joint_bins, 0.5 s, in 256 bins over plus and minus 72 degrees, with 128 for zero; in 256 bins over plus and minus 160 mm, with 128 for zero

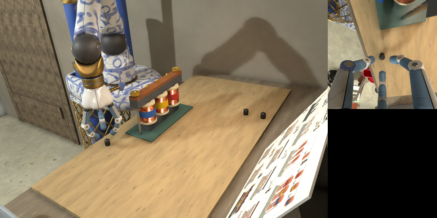R joints 37 26 -7 108 4 46 -17, 380 -301 68, 0 0 -100, 87 -50 0, 40, tips 0 -28 147, 25 13 146, -24 14 147. Torso joints 531. Base. Camera 1045 -655 498, -66 60 -46, 70 71 -9

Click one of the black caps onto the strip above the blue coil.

128 133 129 132 129 119 127 39 128 136 126 119 124 126 137 123 125 128 128 128 128
